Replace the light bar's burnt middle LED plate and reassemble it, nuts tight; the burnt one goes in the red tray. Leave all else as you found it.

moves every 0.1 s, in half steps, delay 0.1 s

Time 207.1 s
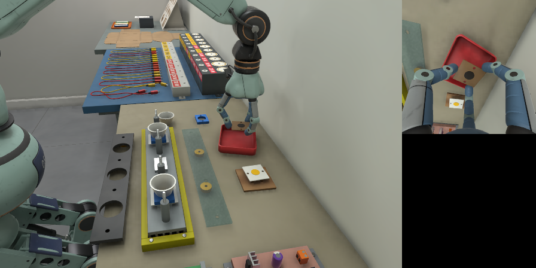C532 R527591408500600500599500487051t500468646i531518646m472516646e449488404

R501522493501504502500
R501530493
R499532498
R498528501
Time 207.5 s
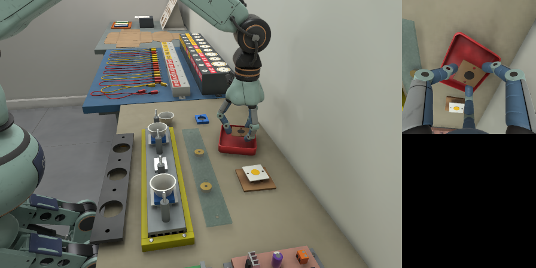C532 R527597407499600500599501486051t500468646i531518646m472516646e451491403

R500522500
R500516500
R500510500
Ri495499499
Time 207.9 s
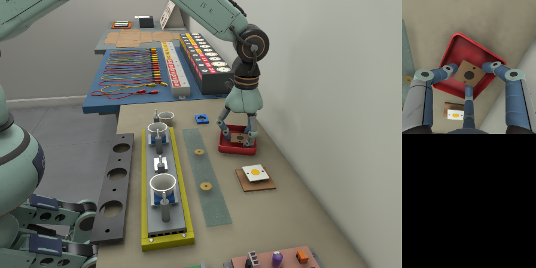C532 R527600407499600500599501486051t500468646i531518646m472516646e452493403

hold
hold
Rt500501500i498499500m502499500
Rt500499500i500499500m501500500
Rt500498500i502501500m498501500
